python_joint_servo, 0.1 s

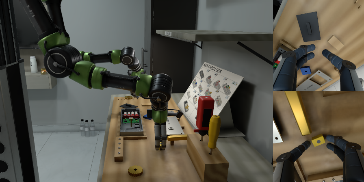R joints 12 18 64 35 -87 78, 569 -270 38, 2 -8 -100, -7 -99 8, 39, tips 0 -29 146, 12 28 147, -12 27 147. L joints -11 0 96 -29 -68 -130, 517 187 93, 0 -1 -100, 82 57 -1, 17, tips 0 18 145, 12 -16 146, -12 -17 146. Torso joints 802. Base. Camera 439 -1056 465, 5 96 -27, 100 -5 0
right.servo_j([0.210, 0.319, 1.119, 0.619, -1.522, 1.367])
right.gripper.move(0.039)
right.move_thumb(0.000, -0.029, 0.146)
right.move_index(0.012, 0.028, 0.147)
right.move_middle(-0.012, 0.027, 0.147)
left.servo_j([-0.190, 0.003, 1.673, -0.510, -1.193, -2.271])
left.gripper.move(0.017)
left.move_thumb(0.000, 0.018, 0.145)
left.move_index(0.012, -0.016, 0.146)
left.move_middle(-0.012, -0.017, 0.146)
torso.move(0.802)
base.move(0.000, 0.000, 0.000)

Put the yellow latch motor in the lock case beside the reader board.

right.gripper.move(0.031)
right.move_thumb(0.000, -0.021, 0.146)
right.move_index(0.012, 0.015, 0.147)
left.gripper.move(0.018)
left.move_index(0.012, -0.017, 0.146)
